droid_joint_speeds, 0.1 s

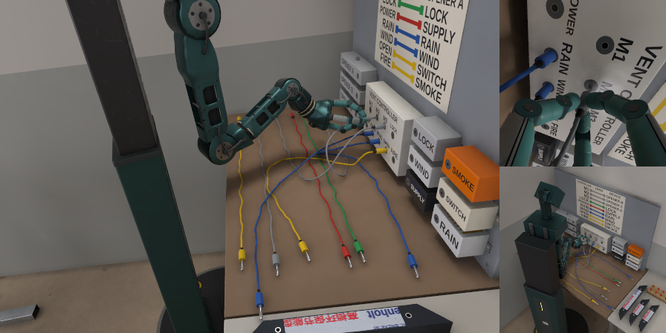R joints -13 -5 124 -17 -81 45, 522 -26 129, 87 -45 -19, 6 -30 95, 10, tips 0 -13 152, 11 6 152, -13 7 152. Torso joints 677. Base. Camera -55 -872 605, 21 83 -52, 94 -31 -11

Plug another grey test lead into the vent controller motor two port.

[0.11, 0.11, -0.13, 0.07, 0.04, -0.09, 1.00, 0.000, 0.000, 0.000, 0.000, 0.000, 0.000, 0.000, 0.000, 0.000, 0.000, 0.000, 0.000, 0.00]
